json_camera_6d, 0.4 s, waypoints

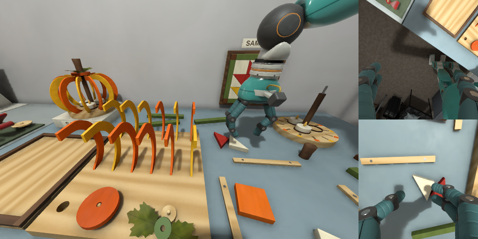R 191 31 343, -1 88 48, -100 -4 5, 47, tips 0 -32 145, 12 31 147, -12 31 147. L -417 -36 -106, 0 88 48, 90 -21 38, 126, tips 0 75 145, 12 -74 147, -12 -74 147. Base. Head -25 29. Camera 234, 0 -88 -48
{"right": {"position": [0.191, 0.031, 0.343], "rotation": [-0.060, 0.475, -0.878, -0.998, -0.037, 0.049], "gripper": 0.047, "thumb": [0.000, -0.032, 0.145], "index": [0.012, 0.031, 0.147], "middle": [-0.012, 0.031, 0.147]}, "left": {"position": [-0.417, -0.036, -0.106], "rotation": [-0.429, -0.436, 0.791, 0.903, -0.206, 0.376], "gripper": 0.126, "thumb": [0.000, 0.075, 0.145], "index": [0.012, -0.074, 0.147], "middle": [-0.012, -0.074, 0.147]}, "base": [0.000, 0.000, 0.000], "head": [-0.441, 0.499]}

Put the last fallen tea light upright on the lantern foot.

{"right": {"position": [0.177, 0.051, 0.340], "rotation": [0.351, 0.447, -0.823, -0.936, 0.167, -0.309], "gripper": 0.047, "thumb": [0.000, -0.033, 0.145], "index": [0.012, 0.032, 0.147], "middle": [-0.012, 0.032, 0.147]}, "left": {"position": [-0.417, -0.036, -0.106], "rotation": [-0.429, -0.436, 0.791, 0.903, -0.207, 0.376], "gripper": 0.126, "thumb": [0.000, 0.075, 0.145], "index": [0.012, -0.074, 0.147], "middle": [-0.012, -0.074, 0.147]}, "base": [0.000, 0.000, 0.000], "head": [-0.441, 0.499]}
